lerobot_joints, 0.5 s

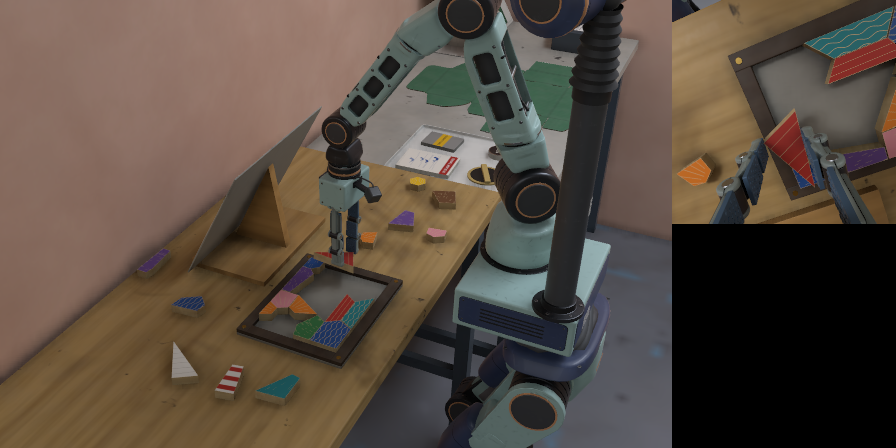R joints -32 16 -24 131 11 35 5, 374 56 74, 0 0 -100, 10 100 0, 42. Torso joints 369. Base. Camera -300 1390 1086, 39 -75 -54, -89 -46 -1
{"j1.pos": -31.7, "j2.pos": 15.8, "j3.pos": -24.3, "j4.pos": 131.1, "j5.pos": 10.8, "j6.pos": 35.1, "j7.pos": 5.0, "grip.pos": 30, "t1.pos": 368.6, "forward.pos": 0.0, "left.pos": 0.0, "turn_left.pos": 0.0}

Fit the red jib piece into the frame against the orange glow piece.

{"j1.pos": -49.5, "j2.pos": 18.1, "j3.pos": -24.1, "j4.pos": 128.1, "j5.pos": 12.8, "j6.pos": 35.7, "j7.pos": 44.8, "grip.pos": 26, "t1.pos": 368.6, "forward.pos": 0.2, "left.pos": 0.2, "turn_left.pos": 0.0}
